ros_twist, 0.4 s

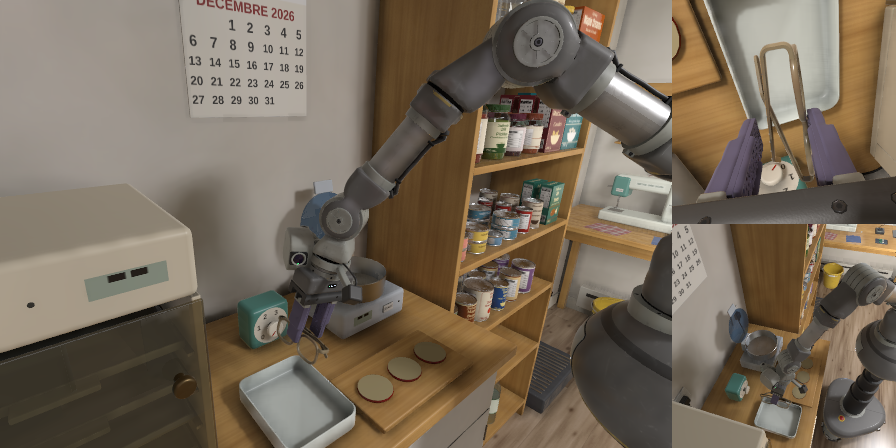R 476 409 1045, 17 22 -96, 1 97 23, 40. Camera 11 742 1439, 72 -62 -32, -64 -76 2

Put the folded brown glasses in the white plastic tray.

twist: {linear: {x: -0.032, y: 0.050, z: -0.097}, angular: {x: 0.00, y: 0.00, z: 0.00}}
gripper: {position: 0.035}
